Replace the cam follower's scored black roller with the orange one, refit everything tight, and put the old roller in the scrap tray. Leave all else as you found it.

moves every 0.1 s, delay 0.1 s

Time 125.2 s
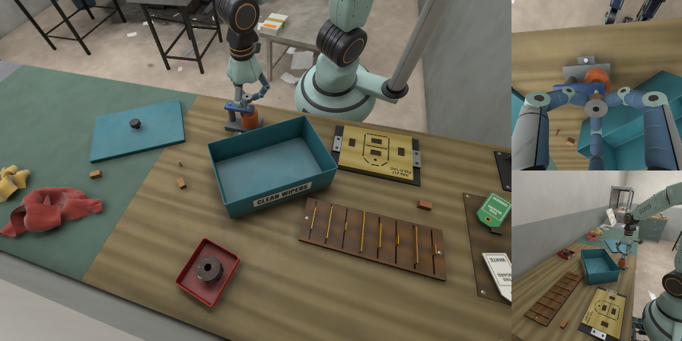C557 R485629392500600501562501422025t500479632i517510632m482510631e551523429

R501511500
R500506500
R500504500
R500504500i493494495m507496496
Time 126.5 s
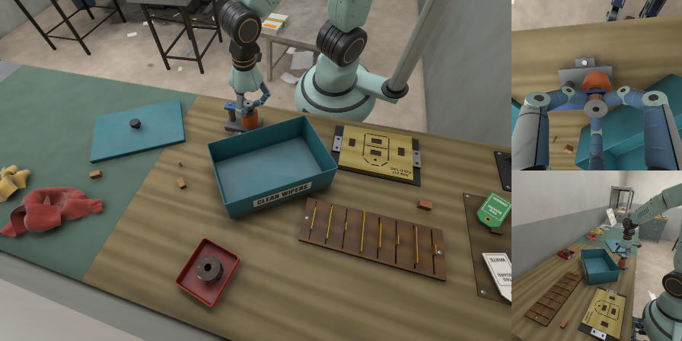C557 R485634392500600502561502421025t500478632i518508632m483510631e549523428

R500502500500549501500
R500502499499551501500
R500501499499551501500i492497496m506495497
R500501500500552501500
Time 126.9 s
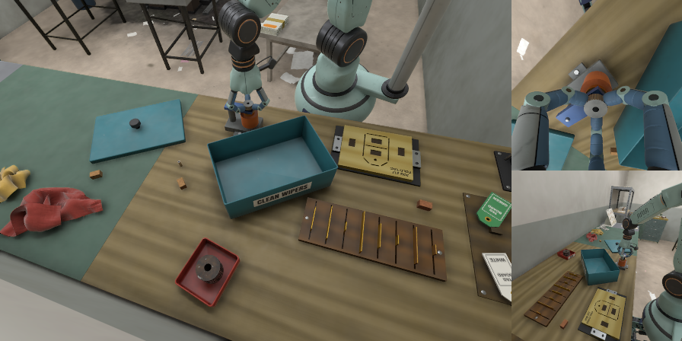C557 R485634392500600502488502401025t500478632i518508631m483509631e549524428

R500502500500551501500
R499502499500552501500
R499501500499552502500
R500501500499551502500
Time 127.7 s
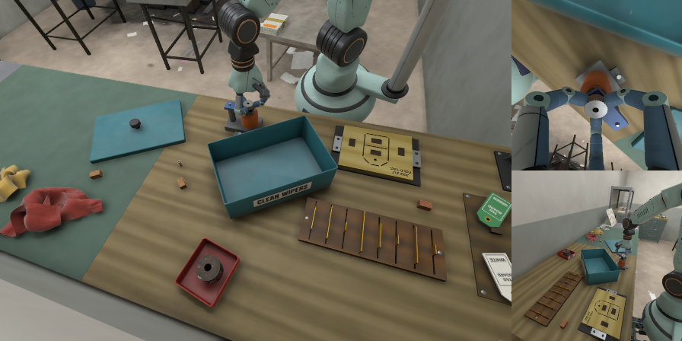C557 R485634392500600503400499509025t500479631i517509631m481509632e549524428

R500501500500551501500
R500502500500552502500
R500502499500551502500
R500501499500551501500
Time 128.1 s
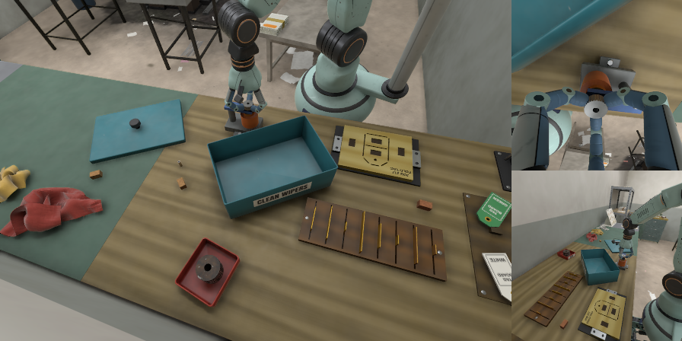C557 R485634392500600502428498569025t500479631i517509631m482509632e549524428

R500502500499551501500
R500502500499551502500
R500501499500551501500
R500502499500552501500
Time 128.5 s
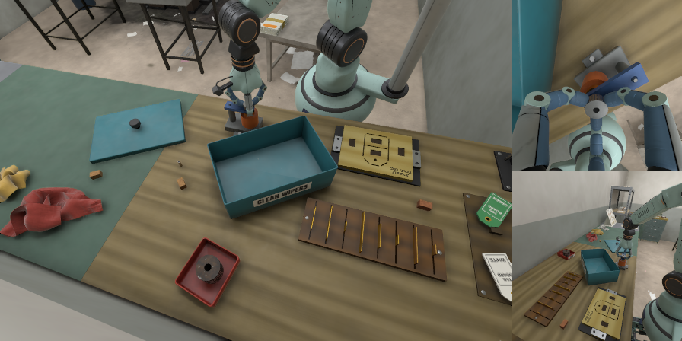C557 R485634392500600502506498600025t500479631i517510631m482510632e549524428

R500502499500551501500
R500501499500547501500t500504498i493494496m508495495
R500501499500530501500
hold
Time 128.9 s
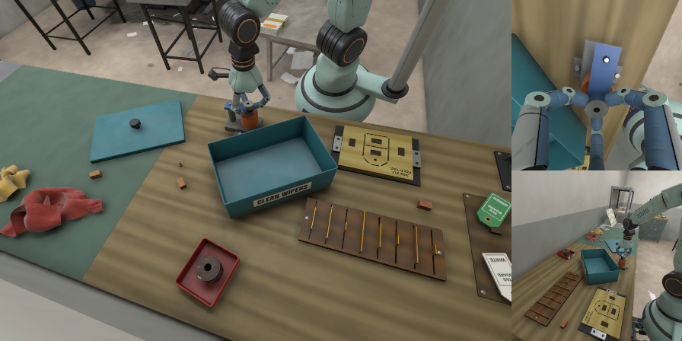C557 R485634392500600502569498572025t500479631i518509632m482510631e549524428

R499502500500502500500
hold
Rt500504499i494496497m505496498
Rt500501500i498499499m502498499
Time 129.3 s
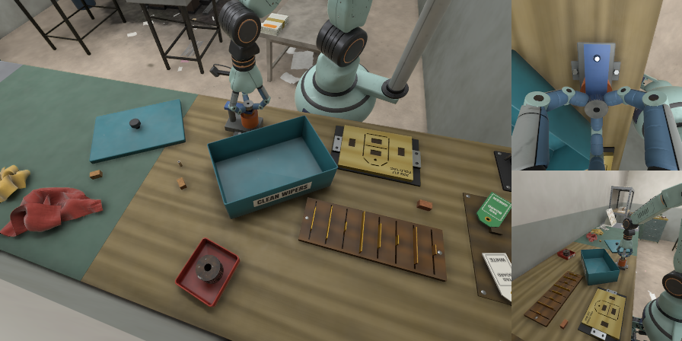C557 R485634392500600502572499569027t500478631i519510632m482511631e549524428

Rt500499500i501500500m499501500
Rt500497500i503501500m497502500
Rt500495500i504502500m496502500
Rt500494501i505504501m495503501
Rt500496501m496502501
hold
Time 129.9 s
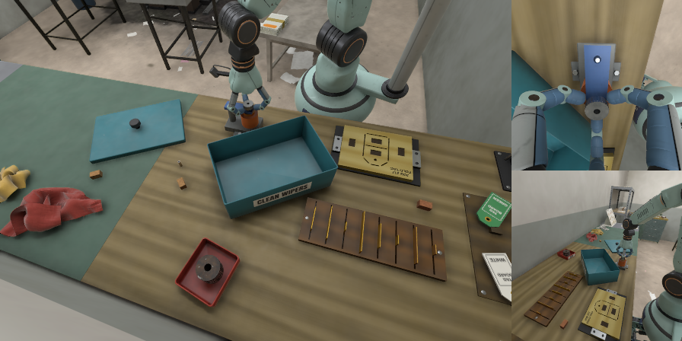C557 R485635392500600502572499569038t500472632i523513632m477513632e549524428

hold
hold
R500500500500496500500
R500500500500477500500
R500499499500457499500
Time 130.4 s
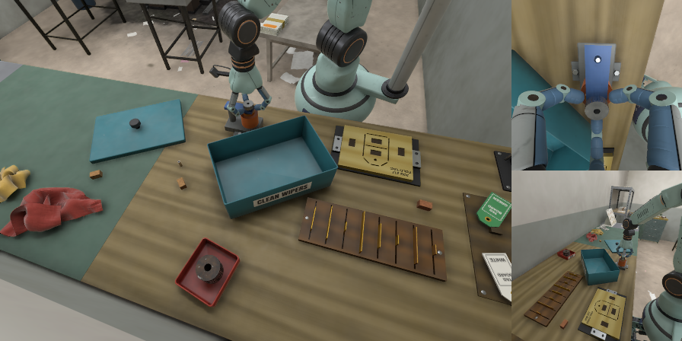C557 R485635392500600502571499571040t500472632i524514633m476514632e549524428

R500499499501447499500
R500500500501445499500
R500500500500446498500
R500500500500446498500
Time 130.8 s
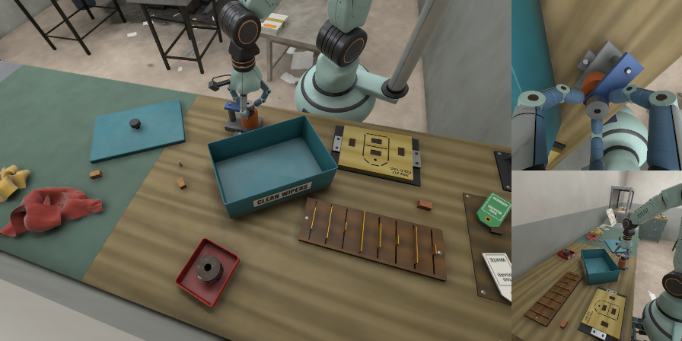C557 R485634392499600503505497600040t500472632i524514633m476514632e549524428

R500500500500445499500
R500500500501446499500
R500499500501446499500
R500499500500445498500
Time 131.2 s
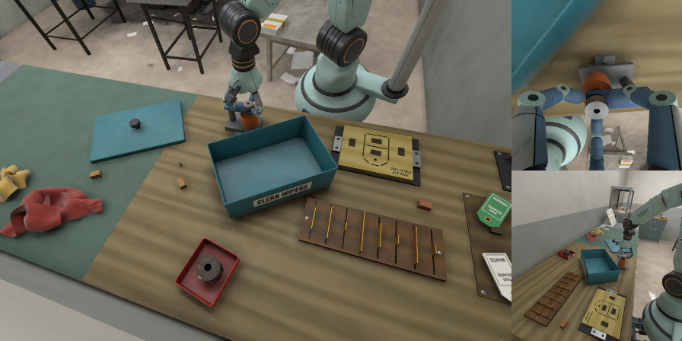C557 R485634392499600503424498565040t500472632i524514633m476514632e549524428

R500500500500445498500
R500500500501445499500
R500500500501446499500
R500500500500446498500
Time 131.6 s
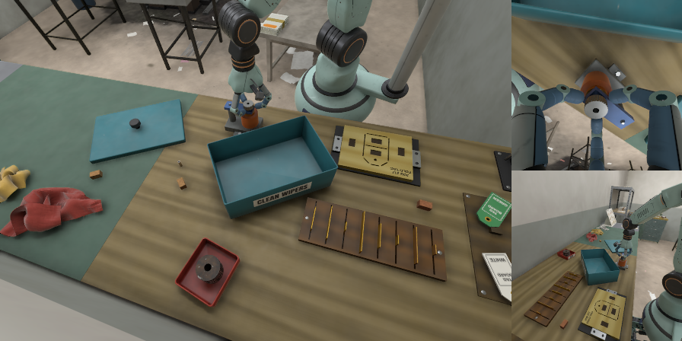C557 R485634392499600503400499497040t500472632i524514633m476514632e549524428

R500500500500446498500
R500499500501445499500
R500499500501446499500
R500500500500446498500
